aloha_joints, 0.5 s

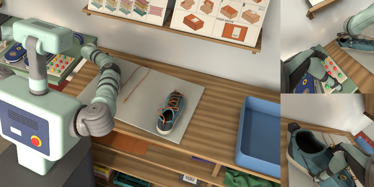R joints 103 4 -90 44 95 -105 156, 638 46 71, 12 7 -99, 58 -81 1, 81, tips 13 -6 104, 18 89 104, 4 87 105. L joints 74 111 -62 132 98 -45 69, 461 289 210, 0 -34 -94, -100 0 0, 81, tips 13 10 103, 18 -89 104, 3 -90 105. Torso joints 167. Base. Camera -445 -619 1123, 66 28 -70, 43 -90 5
[1.299, 1.943, -1.082, 2.304, 1.718, -0.784, 1.200, 1.00, 0.013, 0.010, 0.103, 0.018, -0.089, 0.104, 0.003, -0.090, 0.105, 1.799, 0.077, -1.570, 0.770, 1.654, -1.836, 2.717, 1.00, 0.013, -0.006, 0.104, 0.018, 0.089, 0.104, 0.004, 0.087, 0.105, 0.167, 0.000, 0.000, 0.000]

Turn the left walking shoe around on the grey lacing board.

[1.299, 1.943, -1.082, 2.304, 1.718, -0.784, 1.201, 1.00, 0.013, 0.011, 0.103, 0.018, -0.089, 0.104, 0.003, -0.091, 0.105, 1.799, 0.077, -1.570, 0.770, 1.654, -1.836, 2.716, 0.71, 0.013, 0.017, 0.104, 0.018, 0.078, 0.107, 0.004, 0.083, 0.105, 0.167, 0.000, 0.000, 0.000]
